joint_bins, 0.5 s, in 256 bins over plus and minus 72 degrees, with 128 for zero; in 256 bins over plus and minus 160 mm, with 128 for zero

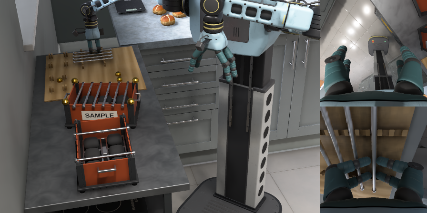R joints 91 121 -125 54 -62 66 -121, 26 -732 10, 8 9 -99, -70 -71 -13, 9, tips 19 -12 109, 19 12 109, -19 12 109, -19 -12 109. L joints 111 40 -88 111 -69 98 -17, 397 108 296, 0 0 -100, 0 -100 0, 112, tips 19 66 131, 19 -66 131, -19 -66 131, -19 66 131. Torso joints 792. Base. Camera 1554 735 960, -70 -50 -51, -56 82 -4

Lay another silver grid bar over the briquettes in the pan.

128 128 128 128 128 128 128 0 128 135 121 128 117 117 128 117 117 128 139 118 128 128 128 128 128 128 128 255 128 128 128 128 128 128 128 128 128 128 128 128 128 128 128 128
